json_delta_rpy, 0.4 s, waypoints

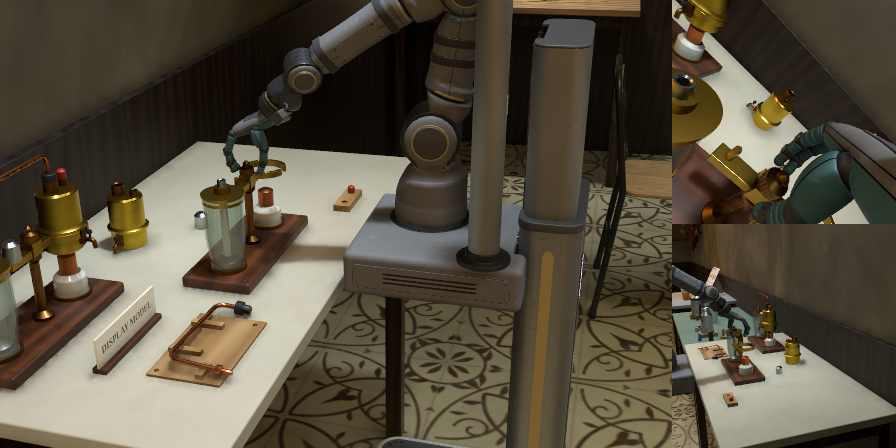R 393 58 173, 3 2 -100, 100 -7 3, 38, tips 13 14 104, 20 65 105, 5 65 105. Base. Camera -230 1491 733, 28 -87 -40, -96 -29 -3

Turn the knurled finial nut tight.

{"arm": {"position": {"x": 0.8, "y": -0.7, "z": 0.1}, "rotation": {"roll": 0.1, "pitch": -0.1, "yaw": 31.9}, "grip": 0.47, "thumb": {"thumb_x": 0.1, "thumb_y": 0.1, "thumb_z": 0.0}, "index": {"index_x": 0.0, "index_y": -0.1, "index_z": 0.0}, "middle": {"middle_x": -0.1, "middle_y": -0.6, "middle_z": -0.1}}, "base": {"forward": -0.1, "left": -0.1, "turn_left": 0.0}}
